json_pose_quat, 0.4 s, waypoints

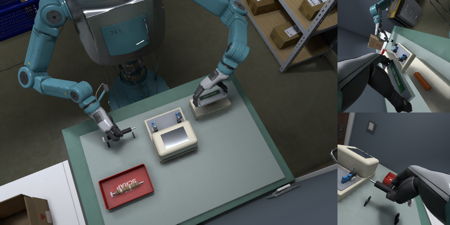R 503 -176 113, 33 31 -89, 94 0 35, 13, tips 15 32 125, 22 59 126, 4 60 125. L 518 222 167, 37 0 -93, 0 100 0, 96, tips 16 21 118, 21 -115 119, 4 -114 120. Base. Camera 903 -104 1187, -35 13 -93, 37 93 -1
{"right": {"position": [0.503, -0.176, 0.113], "rotation": [0.013, 0.667, 0.708, 0.232], "gripper": 0.013, "thumb": [0.015, 0.032, 0.125], "index": [0.022, 0.059, 0.126], "middle": [0.004, 0.060, 0.125]}, "left": {"position": [0.518, 0.222, 0.167], "rotation": [0.190, -0.002, 0.982, -0.001], "gripper": 0.096, "thumb": [0.016, 0.021, 0.118], "index": [0.021, -0.115, 0.119], "middle": [0.004, -0.114, 0.120]}, "base": [0.000, 0.000, 0.000]}

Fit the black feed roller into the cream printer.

{"right": {"position": [0.501, -0.016, 0.132], "rotation": [0.013, 0.666, 0.709, 0.232], "gripper": 0.000, "thumb": [0.016, 0.043, 0.121], "index": [0.020, 0.052, 0.123], "middle": [0.004, 0.056, 0.124]}, "left": {"position": [0.518, 0.223, 0.167], "thumb": [0.015, 0.005, 0.123], "index": [0.020, -0.104, 0.123], "middle": [0.005, -0.107, 0.122]}}
